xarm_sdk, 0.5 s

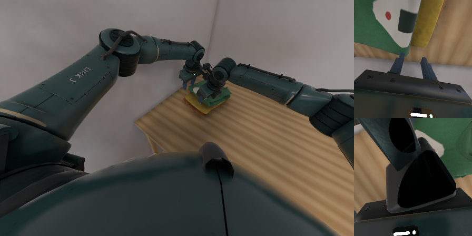R 568 -6 861, 30 19 -93, 74 -66 10, 44. L 651 91 860, 22 10 -97, -74 66 -11, 43. Base. Head 14 53. Camera 102 18 1277, 59 15 -79, 25 -97 0
right.set_servo_cartesian([567.5, -5.6, 861.4, 173.8, -20.0, 50.4])
right.set_gripper_position(336)
left.set_servo_cartesian([650.6, 90.6, 859.9, -173.7, 12.7, -130.1])
left.set_gripper_position(335)
base.move(0.0, 0.0, 0.0)
head.move(14.2, 52.6)

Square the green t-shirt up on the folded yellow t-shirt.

right.set_servo_cartesian([567.7, -5.8, 855.7, 174.1, -19.6, 50.2])
left.set_servo_cartesian([649.0, 89.0, 853.5, -173.7, 12.7, -130.1])
